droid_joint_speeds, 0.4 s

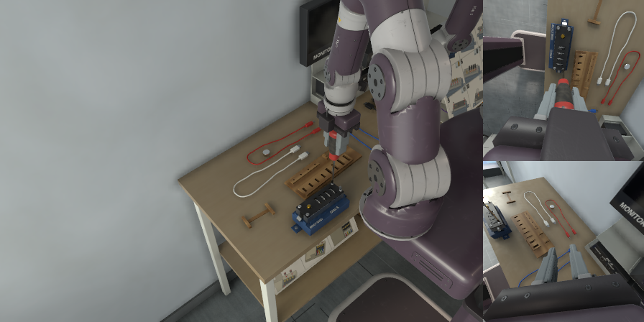R joints 27 8 54 107 98 45 -9, 409 -192 218, 52 53 -67, 84 -45 29, 26. L joints -25 21 12 131 0 16 112, 321 70 217, 0 0 -100, 100 -5 0, 30. Torso joints 805. Base. Camera -156 618 940, 60 -34 -73, -59 -80 -11

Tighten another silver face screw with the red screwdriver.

[0.00, 0.00, 0.00, 0.00, 0.00, 0.00, 0.00, 0.72, 0.00, -0.01, 0.05, -0.01, 0.00, -0.04, -2.22, 1.00, 0.000, 0.000, 0.000, 0.000]
